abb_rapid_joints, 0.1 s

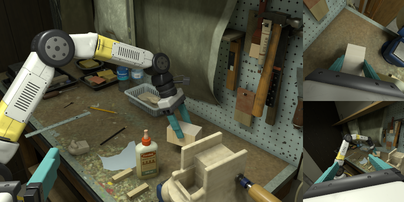R joints -68 -23 -68 100 44 96 89, 375 -113 495, -15 95 -27, 99 15 -1, 110. L joints 52 33 17 79 9 52 -71, 623 517 113, 39 -19 -90, -44 -90 0, 64. Camera 597 -399 753, -9 87 -49, 100 8 -3
T_ROB_R: MoveAbsJ [-68.5,-23.1,-68.3,99.6,43.9,96.4,88.6], vmax, fine, tool0;
T_ROB_R: g_MoveTo 110.0;
T_ROB_L: MoveAbsJ [52.1,33.2,17.3,79.4,8.8,52.2,-71.2], vmax, fine, tool0;
T_ROB_L: g_MoveTo 63.6;

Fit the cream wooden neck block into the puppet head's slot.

T_ROB_L: MoveAbsJ [48.9,26.8,15.3,82.3,9.1,52.0,-61.9], vmax, fine, tool0;
T_ROB_L: g_MoveTo 53.5;
